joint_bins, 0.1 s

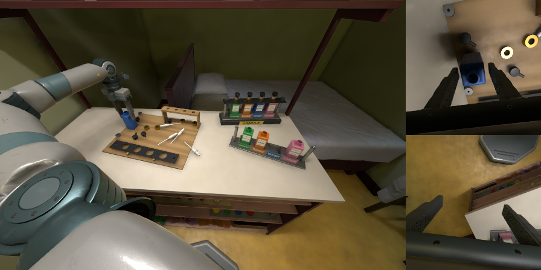R joints 117 58 -92 127 -65 98 -110, 438 -282 258, 0 0 -100, 0 100 0, 128. L joints 92 94 -90 85 -90 92 9, 401 753 92, 0 0 -100, 30 -95 0, 64. Torso joints 685. Base. Head 34 44. Camera 122 47 553, 59 40 -70, 56 -83 0

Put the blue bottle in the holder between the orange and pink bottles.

128 128 128 128 128 128 128 255 128 128 128 127 128 128 128 81 128 128 128 128 128 128
